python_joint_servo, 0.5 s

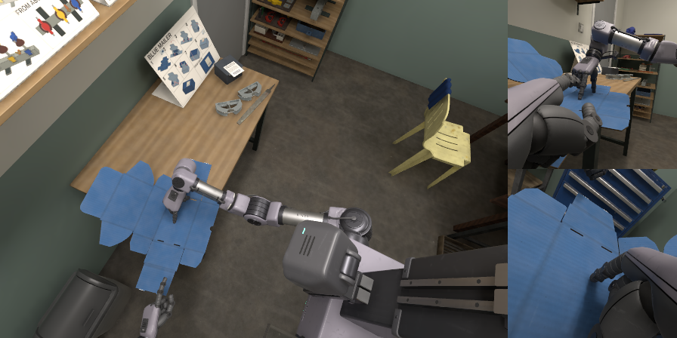R joints 60 -10 47 32 -99 -72, 657 -65 833, 0 1 -100, 4 100 1, 72, tips 15 -13 123, 26 105 125, 5 44 74, -11 40 66, -27 38 60. L joints 19 38 97 108 -85 -18, 475 242 863, -31 -70 -64, -68 63 -37, 0, tips 33 -78 96, 30 -143 97, 5 -40 64, -11 -38 58, -27 -36 55. Torso joints 318. Base. Camera 334 120 1940, 10 -42 -90, -89 -44 10
right.servo_j([1.051, -0.173, 0.823, 0.566, -1.719, -1.258])
right.gripper.move(0.072)
right.move_thumb(0.015, -0.013, 0.123)
right.move_index(0.026, 0.105, 0.125)
right.move_middle(0.005, 0.044, 0.074)
right.move_ring(-0.011, 0.040, 0.066)
right.move_little(-0.027, 0.038, 0.060)
left.servo_j([0.324, 0.655, 1.685, 1.880, -1.475, -0.319])
left.gripper.move(0.000)
left.move_thumb(0.033, -0.078, 0.096)
left.move_index(0.030, -0.143, 0.097)
left.move_middle(0.005, -0.040, 0.064)
left.move_ring(-0.011, -0.038, 0.058)
left.move_little(-0.027, -0.036, 0.055)
torso.move(0.318)
base.move(0.000, 0.000, 0.000)

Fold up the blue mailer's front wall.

right.servo_j([1.040, -0.169, 0.823, 0.575, -1.713, -1.265])
right.gripper.move(0.070)
right.move_thumb(0.012, -0.009, 0.124)
right.move_index(0.026, 0.106, 0.124)
right.move_ring(-0.012, 0.040, 0.066)
right.move_little(-0.027, 0.038, 0.059)
left.servo_j([0.283, 0.629, 1.542, 2.074, -1.570, -0.194])
left.move_index(0.030, -0.144, 0.096)
left.move_little(-0.026, -0.036, 0.055)
